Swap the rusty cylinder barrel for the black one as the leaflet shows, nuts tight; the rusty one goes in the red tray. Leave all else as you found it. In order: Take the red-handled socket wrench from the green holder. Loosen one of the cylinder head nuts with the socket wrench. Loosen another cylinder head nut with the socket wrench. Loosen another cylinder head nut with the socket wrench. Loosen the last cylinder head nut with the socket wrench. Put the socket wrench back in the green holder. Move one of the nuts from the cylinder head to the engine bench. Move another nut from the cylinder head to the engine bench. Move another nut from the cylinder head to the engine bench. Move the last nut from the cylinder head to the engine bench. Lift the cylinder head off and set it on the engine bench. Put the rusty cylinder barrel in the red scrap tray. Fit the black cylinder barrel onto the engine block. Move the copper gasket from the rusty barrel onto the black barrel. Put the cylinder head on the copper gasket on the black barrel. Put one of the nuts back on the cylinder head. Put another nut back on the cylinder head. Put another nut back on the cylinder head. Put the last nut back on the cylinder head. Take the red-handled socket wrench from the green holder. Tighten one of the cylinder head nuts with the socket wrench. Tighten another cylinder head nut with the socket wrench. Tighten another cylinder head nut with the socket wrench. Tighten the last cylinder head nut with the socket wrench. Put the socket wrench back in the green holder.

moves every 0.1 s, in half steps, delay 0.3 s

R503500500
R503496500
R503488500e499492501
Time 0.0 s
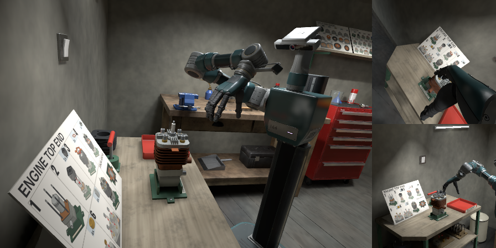C518 R537540422500600500420500440096t515488623i521606624m504606625r487607622l472604602e513506506

R504478499e499478501
R504468499e499468501
R503458500e499462501
R503448500e500454503
R503442500e501450501
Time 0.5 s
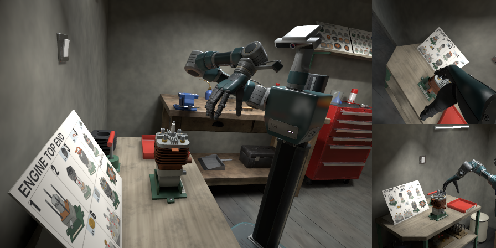C518 R537537422500600500420500440096t515488623i521606624m504606625r487607622l472604602e513501506

R504444499e501452501
R504454499e500458500
R503458500e499460501
R503456500e499458501
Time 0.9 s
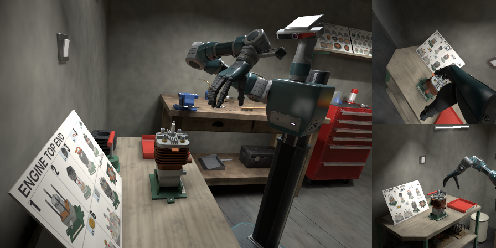C518 R537526422500600500420500440096t515488623i521606624m504606625r487607622l472604602e513491506

R503454500e500456503
R504458499e500458503
R504458499e499460501
R503456500e499458501
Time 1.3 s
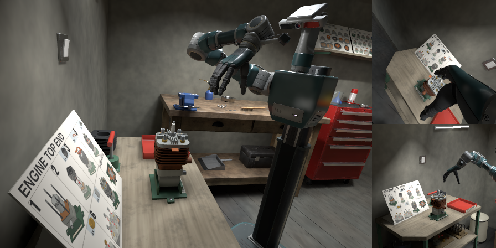C518 R537516422500600500420500440096t515488623i521606624m504606625r487607622l472604602e513482506

R503454500e499456501
R503452500e500454503
R504454499e499456501
R504454499e499458501
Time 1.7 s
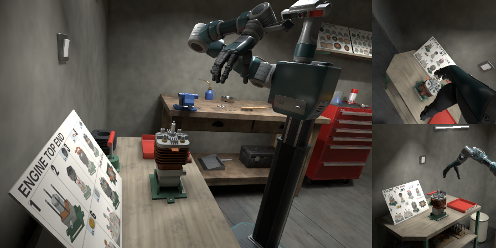C518 R537507422500600500420500440096t515488623i521606624m504606625r487607622l472604602e513473506

R504456499e499458501
R503456500e500458503
R503458500e500460503
R503458500e499462501
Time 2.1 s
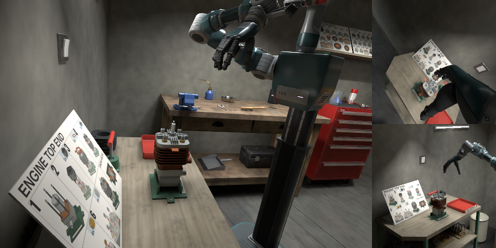C518 R537499422500600500420500440096t515488623i521606624m504606625r487607622l472604602e513466506

R504462499e499462501
R504472499e497466503
R504484499
R503494500
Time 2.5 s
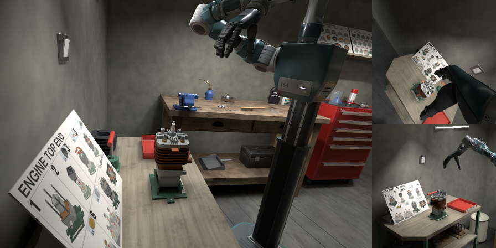C518 R537489422500600500420500440096t515488623i521606624m504606625r487607622l472604602e513455506

hold
hold
hold
hold
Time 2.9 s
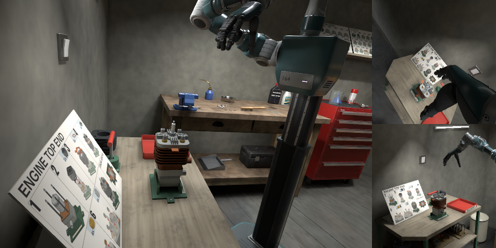C518 R537486422500600500420500440096t515488623i521606624m504606625r487607622l472604602e513452506

B504502495
B512507485
B523514471
B532519459
B540523449
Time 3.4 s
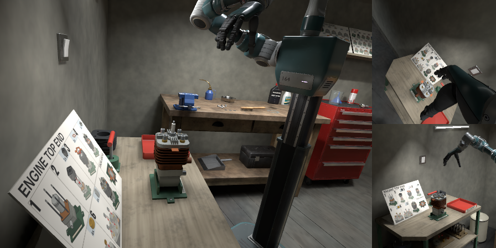C518 R537486422500600500420500440096t515488623i521606624m504606625r487607622l472604602e513452506

B546526442
B550528438
B551527437
B549526439
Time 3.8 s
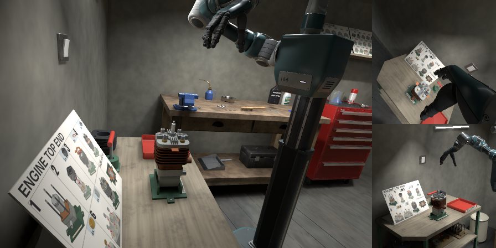C518 R522486419500600500413500451096t515488623i521606624m504606625r487607622l472604602e509452505

B544524444
B537521451
B529517462
B520512474
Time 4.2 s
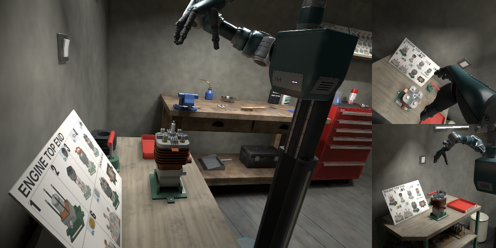C518 R500486418500600500406500467096t515488623i521606624m504606625r487607622l472604602e503452506

B510506487
hold
hold
hold
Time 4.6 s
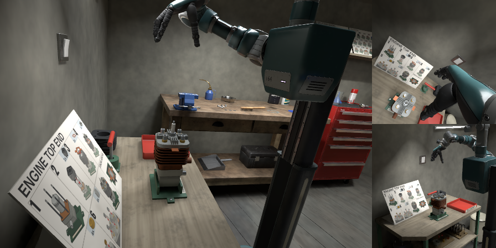C518 R489486419500600500403500476096t515488623i521606624m504606625r487607622l472604602e501452507

hold
hold
hold
hold
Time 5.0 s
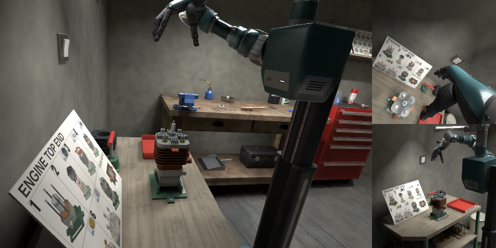C518 R490486420500600499403500477096t515488623i521606624m504606625r487607622l472604602e501452507

R506498500
hold
hold
R496512501t500504501i500497501m500496500r500496500l500497502
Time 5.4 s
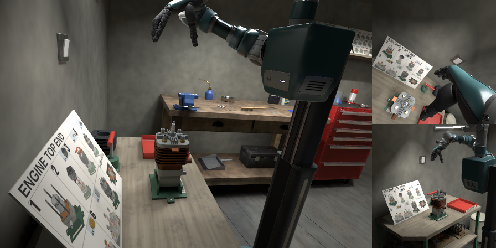C518 R489486420500600500403500477096t515488623i521606624m504606625r487607622l472604602e501452507

R486528505500498500500t500509501i500491501m500491500r500491500l500493504
R470552512500496500500t500510501i500489501m500488500r500488500l500491504
R459570518500494500500t500513500i500488500m500488500r500488500l501491504
R453584520500494500500t500512500i500489500m500488500r500488500l501492503
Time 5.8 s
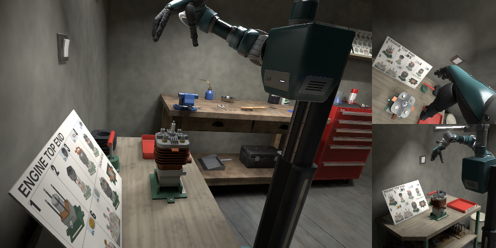C518 R488488420500600500403500477096t515490624i521604625m504604625r488604622l472603603e501454508

R451588522500494500500t500512500i500489500m500488500r500488500l500491502
R451588522500494500500t500513500i500489500m500488500r500488500l500487501
R450586523499494501500t500512500i500489500m500488500r500488500l500487500
R450586523499494501500t500503500i500499500m500499500r500495500l500495500
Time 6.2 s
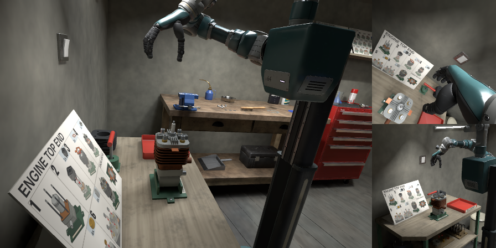C518 R480500423500600500404500474071t515504624i521590626m504590625r488590622l473593608e500462513

R450586523t501513498i500493499m500497499r500495500l500496500
R450588520501496501500t500501500i500496500m500496500
R450586520501494501500t500502500i500495500m500495500e507536516
R449586522500494500500t500503500i500497500m500499500
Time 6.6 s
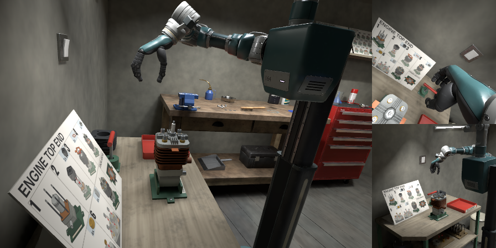C518 R469519428500600500405500469045t515517624i521578626m504577625r488576622l473578609e501474519

R449586524499494501500t501517496i500491498m500497499
R450586523499494501500t500499500i500501500m500499500
R450586523500494500500i500503500
R449586522500494500500t499490502i500505501
